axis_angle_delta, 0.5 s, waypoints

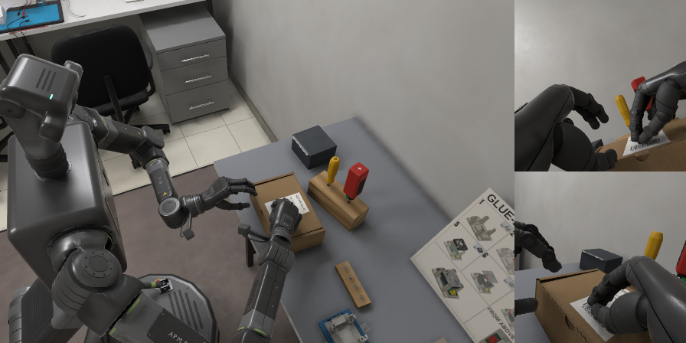R 494 -41 89, 8 67 -73, 75 45 49, 0, tips 15 46 123, 24 54 126, 8 56 127, -10 41 60, -21 40 55. L 430 6 118, 88 -19 -44, -47 -12 -88, 35, tips 15 -22 124, 24 -72 126, 6 -71 125, -10 -40 66, -21 -39 60. Base. Camera 193 -627 1033, 25 60 -76, 93 -38 1

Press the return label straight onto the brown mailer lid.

right position: -1.8 0.3 -0.7; rotation: -0.23 0.49 -0.84 2.2; thumb: 0.1 0.1 0.0; index: 0.0 -0.1 0.0; middle: -0.1 -0.8 -0.3; ring: 0.0 0.0 0.1; little: 0.1 0.0 0.0
left position: 0.1 0.0 0.0; gripper: 3.5; thumb: 0.0 0.0 0.0; index: 0.0 0.0 0.0; middle: 0.0 0.0 0.0; ring: 0.0 0.0 0.0; little: 0.0 0.0 0.0
base: 0.0 0.0 0.0
